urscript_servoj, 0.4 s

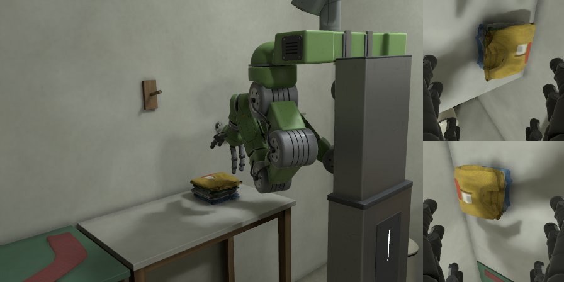R joints -26 -34 70 104 117 140 -34, 443 -61 218, 52 10 -85, -85 2 -52, 126, tips 18 -74 147, 18 74 147, -18 74 147, -18 -74 147. L joints -24 -44 82 98 42 -130 -116, 443 62 219, 52 -13 -85, 85 -3 52, 126, tips 19 74 147, 18 -74 147, -18 -74 147, -18 74 146. Torso joints 686. Base. Camera -673 1040 579, 76 -62 -20, -64 -77 -4
servoj([-0.4504, -0.5951, 1.2281, 1.8205, 2.0468, 2.4512, -0.5879]) # right
rq_move(0) # right
set_thumb([0.018, -0.074, 0.147]) # right
set_index([0.018, 0.074, 0.147]) # right
set_middle([-0.018, 0.074, 0.147]) # right
set_ring([-0.018, -0.074, 0.147]) # right
servoj([-0.4150, -0.7755, 1.4291, 1.7085, 0.7286, -2.2660, -2.0184]) # left
rq_move(0) # left
set_thumb([0.019, 0.074, 0.147]) # left
set_index([0.018, -0.074, 0.147]) # left
set_middle([-0.018, -0.074, 0.147]) # left
set_ring([-0.018, 0.074, 0.146]) # left
set_torso([0.686])
set_base([0.000, 0.000, 0.0000])

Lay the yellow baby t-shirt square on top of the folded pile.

halt
